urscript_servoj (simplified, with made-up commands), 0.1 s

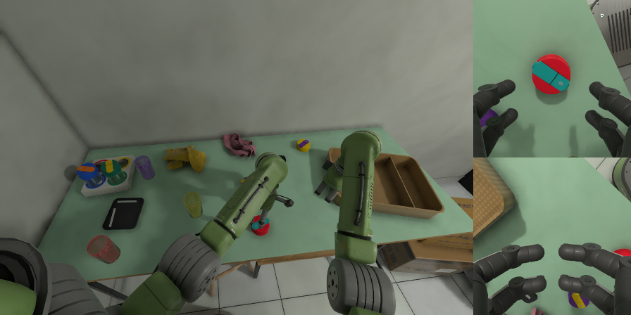R joints 5 -6 70 57 57 -144 -93, 554 -243 213, 17 -2 -98, -80 58 -15, 13, tips 18 -15 130, 18 14 130, -18 14 131, -18 -14 130. L joints -29 -4 75 29 43 -125 54, 487 -28 122, 0 1 -100, -94 33 1, 81, tips 18 48 147, 18 -49 147, -18 -48 147, -18 48 147. Torso joints 739. Base. Camera 113 11 806, 68 10 -73, 14 -99 0
right: servoj([0.0950, -0.1045, 1.2223, 0.9918, 0.9911, -2.5079, -1.6275])
right: rq_move(229)
right: set_thumb([0.018, -0.015, 0.130])
right: set_index([0.018, 0.014, 0.130])
right: set_middle([-0.018, 0.014, 0.131])
right: set_ring([-0.018, -0.014, 0.130])
left: servoj([-0.5118, -0.0735, 1.3149, 0.5050, 0.7581, -2.1800, 0.9418])
left: rq_move(92)
left: set_thumb([0.018, 0.048, 0.147])
left: set_index([0.018, -0.049, 0.147])
left: set_middle([-0.018, -0.048, 0.147])
left: set_ring([-0.018, 0.048, 0.147])
set_torso([0.739])
set_base([0.000, 0.000, 0.0000])

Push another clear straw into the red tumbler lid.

right: set_index([0.018, 0.015, 0.130])
left: servoj([-0.5099, -0.0733, 1.2815, 0.4732, 0.7036, -2.0726, 1.1576])
left: rq_move(93)
left: set_middle([-0.018, -0.049, 0.147])
left: set_ring([-0.018, 0.049, 0.147])
set_base([0.000, 0.000, -0.0001])
